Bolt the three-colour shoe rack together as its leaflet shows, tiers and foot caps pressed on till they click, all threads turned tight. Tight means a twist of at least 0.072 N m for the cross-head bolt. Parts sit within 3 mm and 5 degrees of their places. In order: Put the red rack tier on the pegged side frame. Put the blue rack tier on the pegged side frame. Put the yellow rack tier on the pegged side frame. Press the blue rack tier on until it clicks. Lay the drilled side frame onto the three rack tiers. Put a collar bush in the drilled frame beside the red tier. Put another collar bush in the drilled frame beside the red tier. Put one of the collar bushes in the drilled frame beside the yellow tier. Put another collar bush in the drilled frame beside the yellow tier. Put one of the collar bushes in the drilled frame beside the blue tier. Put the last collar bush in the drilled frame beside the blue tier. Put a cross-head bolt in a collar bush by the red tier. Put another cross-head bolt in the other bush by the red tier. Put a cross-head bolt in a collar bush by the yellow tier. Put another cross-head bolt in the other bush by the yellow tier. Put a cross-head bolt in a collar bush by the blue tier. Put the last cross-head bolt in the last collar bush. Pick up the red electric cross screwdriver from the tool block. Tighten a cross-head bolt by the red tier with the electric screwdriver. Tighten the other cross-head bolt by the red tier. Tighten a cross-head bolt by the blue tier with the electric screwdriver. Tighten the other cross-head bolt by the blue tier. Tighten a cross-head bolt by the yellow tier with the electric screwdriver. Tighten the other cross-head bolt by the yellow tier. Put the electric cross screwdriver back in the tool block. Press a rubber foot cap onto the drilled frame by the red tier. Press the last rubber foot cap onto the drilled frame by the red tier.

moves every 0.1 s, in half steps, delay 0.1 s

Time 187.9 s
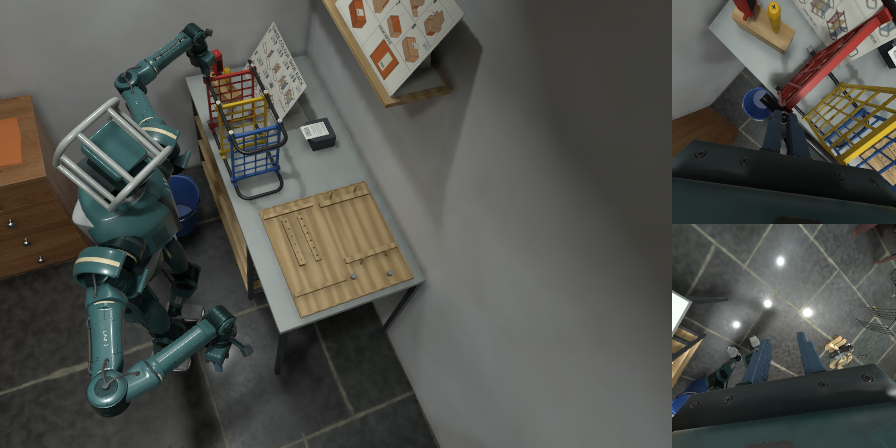C559 R467874343499596474473474407036e412813308 L419876629510599514584500445018e368835563

hold
L500498500
L502480499
L508464497500502500504
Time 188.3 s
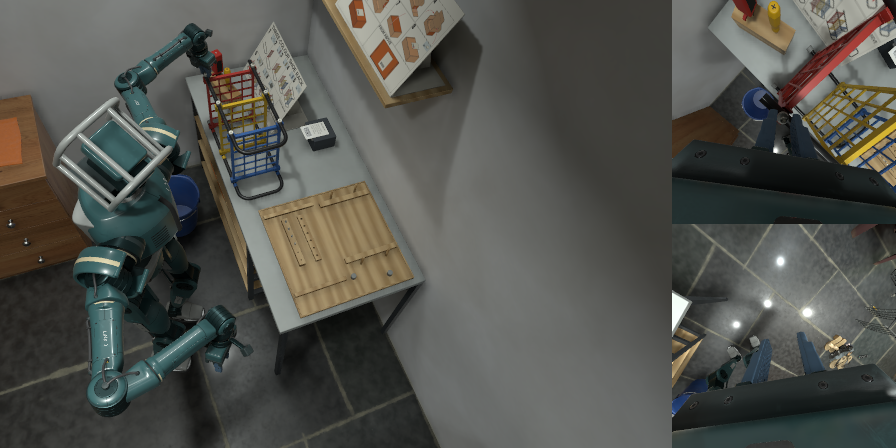C559 R467874343499596474473474407036e412813308 L419876629510599514584500445020e368835563

L529464486497504499500
L554474473494506496500
L580484460493508492500
L598490452492510490500
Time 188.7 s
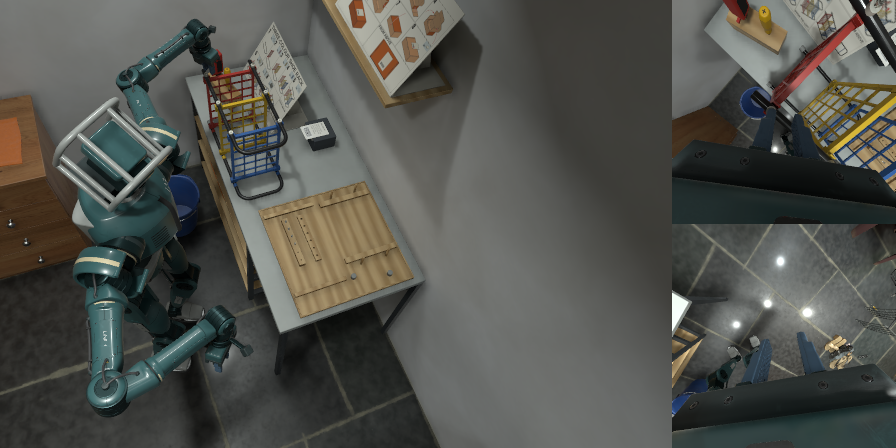C559 R467874343499596474473474407036e412813308 L425870626511599512582498443024e370833564

L604496446492512490500e539512516
L603498444492512490500
L603498444492512490500
L602498445493512492500
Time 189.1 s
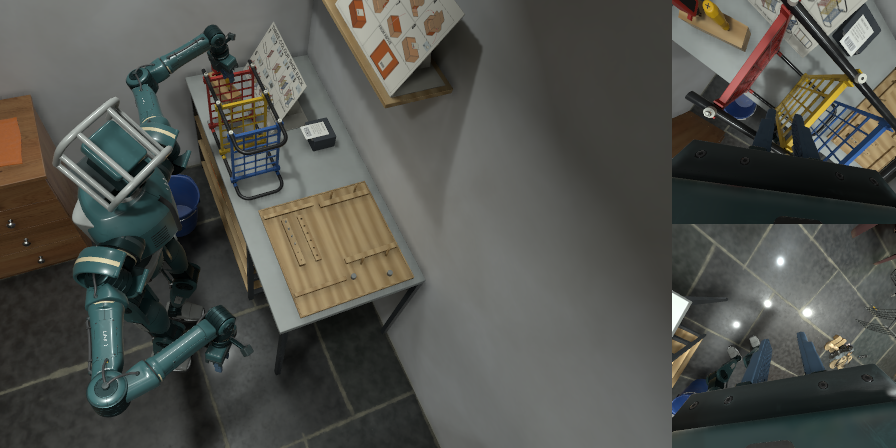C559 R467874343499596474473474407036e412812308 L449869614520598505576488437024e380834568

L603496444495512491500
L602494445495510491500
L602494445495510491500e558494514
L601496443495510491500e561494513
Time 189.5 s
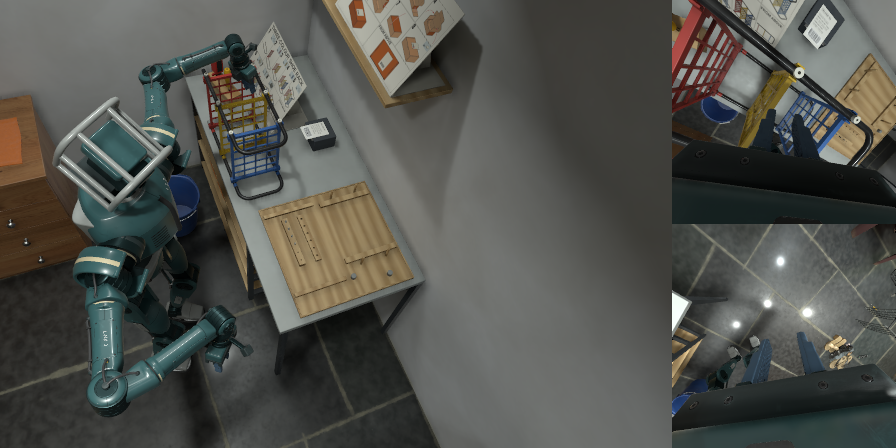C559 R467874343499596474473474407036e412812308 L470868602525597499570481432024e391832572

L601496443497510492500
L598500441498510494500
L596504440497510499500
L593510437498510501500
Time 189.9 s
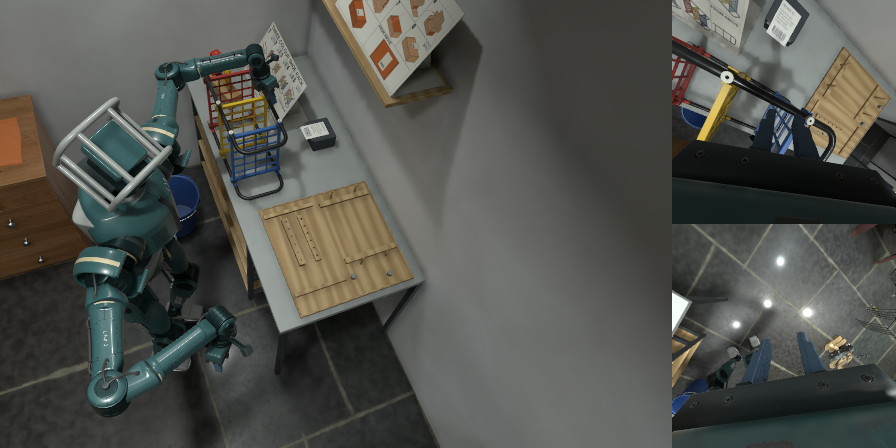C559 R467874343499596474473474407036e412813308 L491868590529596495564477427024e405828574

L589516432499510503500
L581522428497510505500
L576530424498510507500
L569538422499508511500
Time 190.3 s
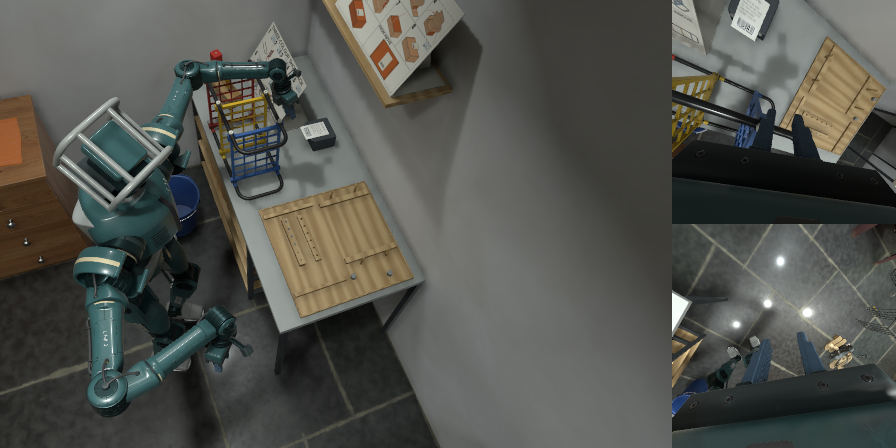C559 R467874343499596474473474407036e412813308 L507871577526596492560477423024e418824573

L562544420501508510500
L555550418501508510500
L545556415501508510500e572494469
L538560413503506509500e567492467
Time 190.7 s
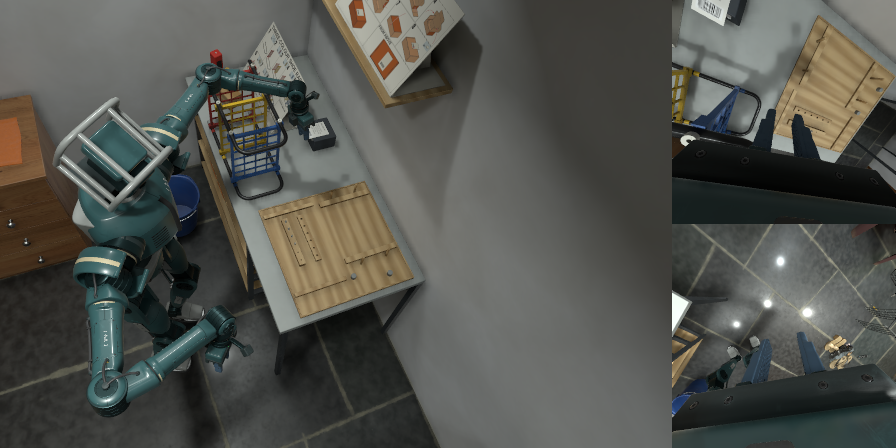C559 R467874343499596474473474407036e412813308 L521880560518598491557482420024e435822568

L530562414503506508500e561504469
L522566415502504506500e555514469
L514570415502504506500e550514466
L509572415504504505500
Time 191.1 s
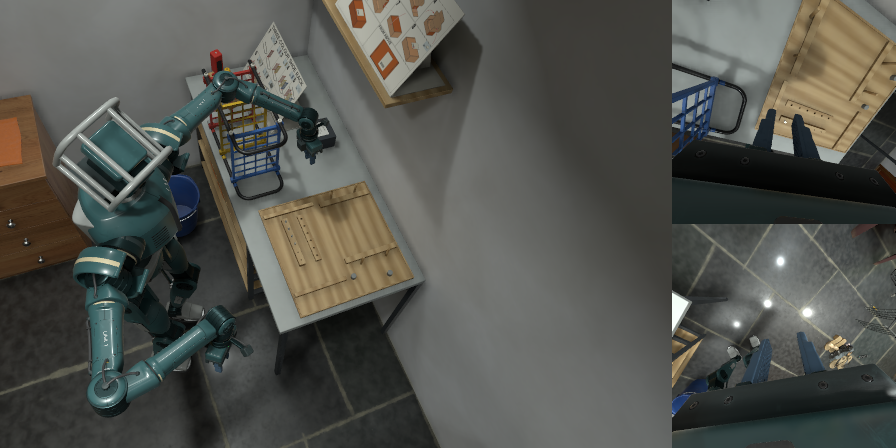C559 R467874343499596474473474407036e412812308 L527896540511599493555488417024e451823559

L503574416505502503500
L497574417505502503500
L491574418507502502500
L490574419509502501500
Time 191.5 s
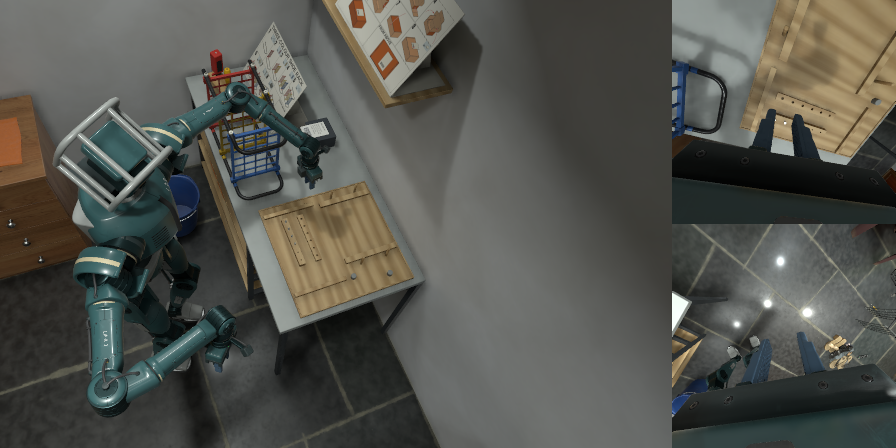C559 R467874343499596474473474407036e412813308 L528909524508600496553492416024e458827554

L488576420508502499500e543526452
L485574418508502497500e542524448
L483574419508502497500
L481572418507504496500
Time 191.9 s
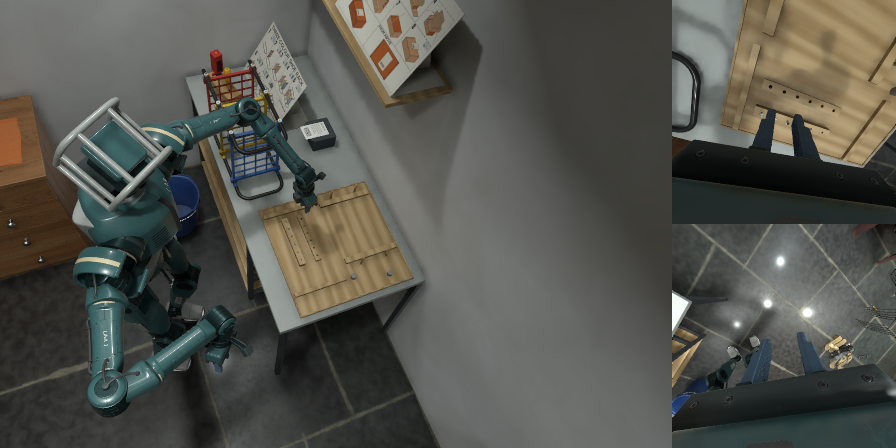C559 R467874343499596474473474407036e412812308 L525927505508600503552498415024e469834541

L480576422506506494500
L479572427506506494500
L484564446e520534447
L490550465501502497500e511526463
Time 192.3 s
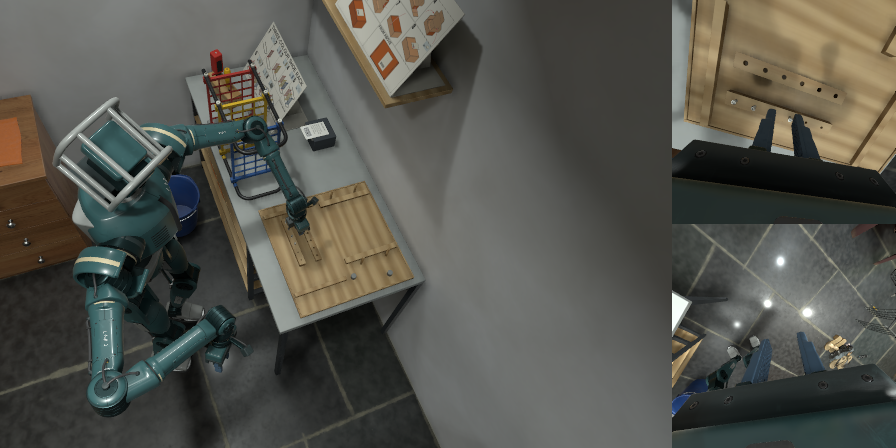C559 R467874343499596474473474407036e412813308 L520943489512599507549500413024e474843529

L497528486
L499508496499500498500
L500500500
hold
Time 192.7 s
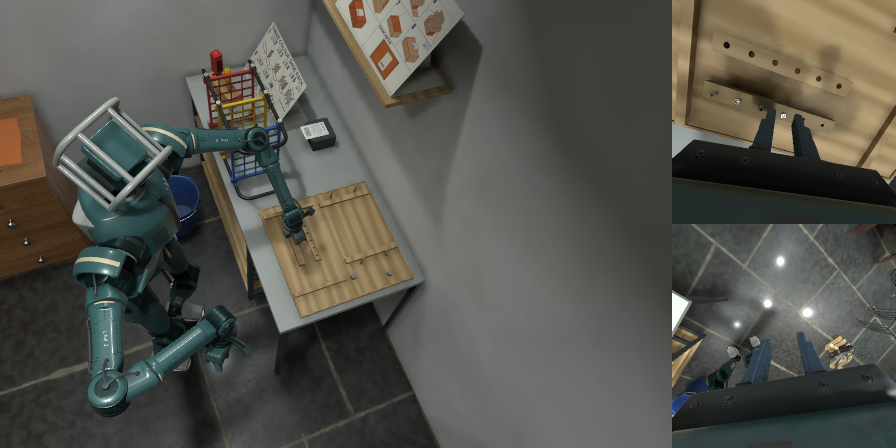C559 R467874343499596474473474407036e412812308 L519948486513599507549500413024e474845527

L500502500
L499516498
L497530497
L497532497
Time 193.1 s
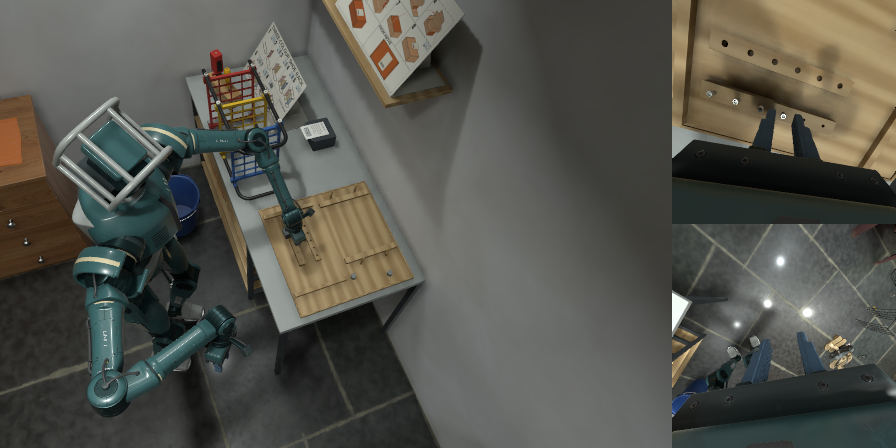C559 R467874343499596474473474407036e412813308 L519951485513599507549500413024e474847525

L499524498
L502512499
hold
L500500500
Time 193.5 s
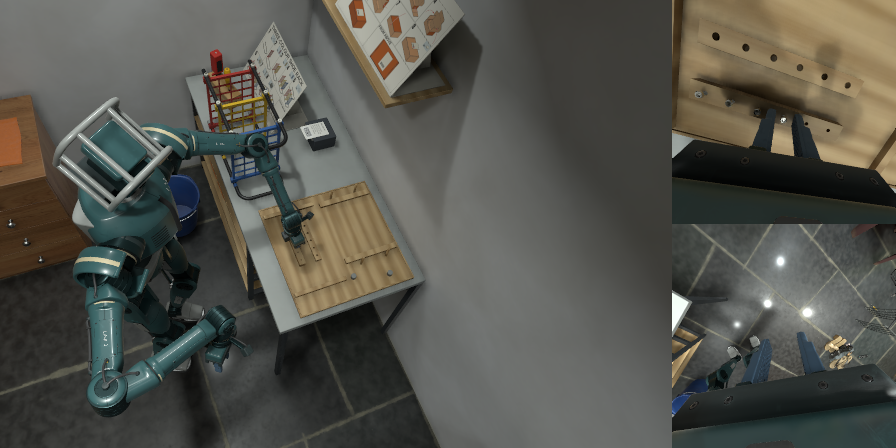C559 R467874343499596474473474407036e412812308 L519954485513599507549500413024e474849524

L500500500500500500476
hold
hold
hold
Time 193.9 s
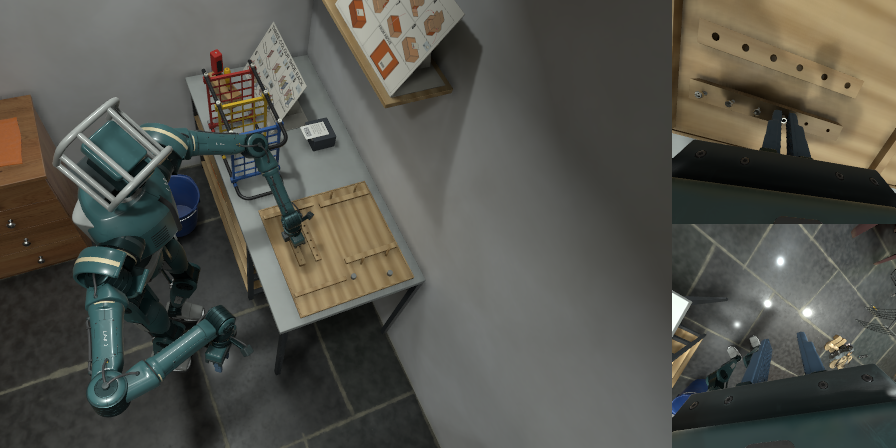C559 R467874343499596474473474407036e412813308 L519954485513599507549500413008e474850524

L500496500
L500476500
L501452502
L501436508e501456529
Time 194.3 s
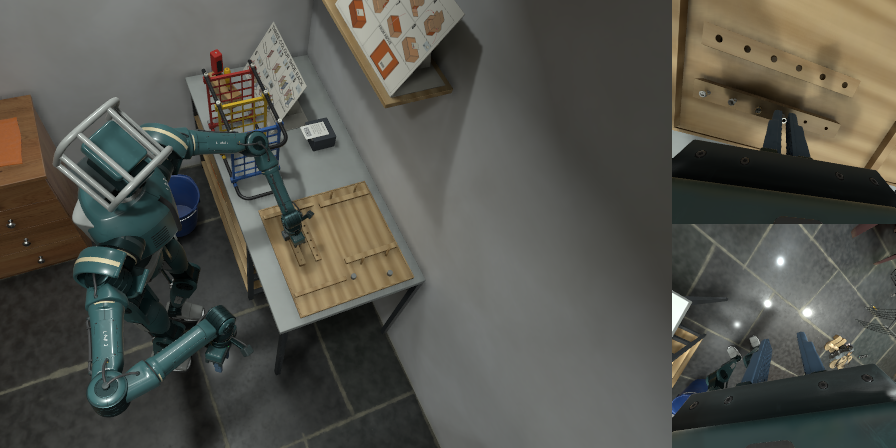C559 R467874343499596474473474407036e412813308 L519949485513599507549500413008e474846526

L500432519e497452535
L504426543501496502500e487450549
L508424567499494504500e477454558
L509422582500494506500e469454563
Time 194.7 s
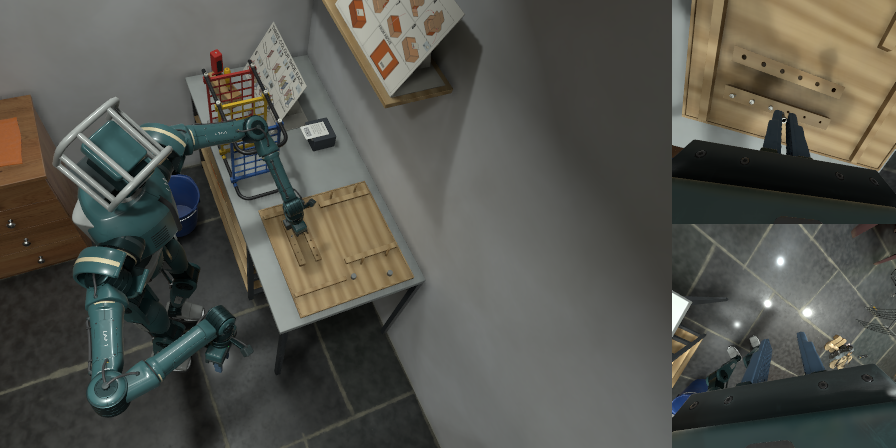C559 R467874343499596474473474407036e412812308 L520934494512599507551500414008e471836536

L510424585499496504500e465456560
L510424585499496504500
L508424586499496503500
L507422584501494502500
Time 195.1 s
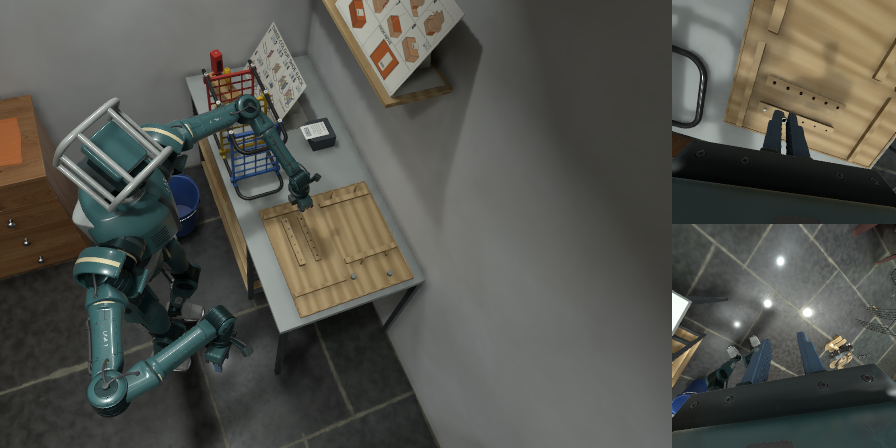C559 R467874343499596474473474407036e411813308 L522918512509599507553501415008e463828549

L507424584
L507422584503496501500
L504426587502496499500e457474536
L499430591502496499500e455476534
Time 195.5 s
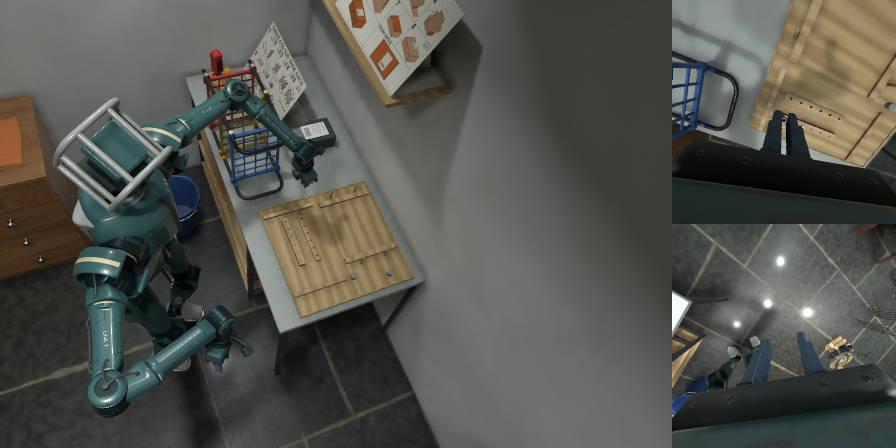C559 R467874343499596474473474407036e412812308 L524901530509599508556502417008e454822557

L494434595502496499500e455478530
L488440597502494499500
L484444596501494497500
L476448599499496498500
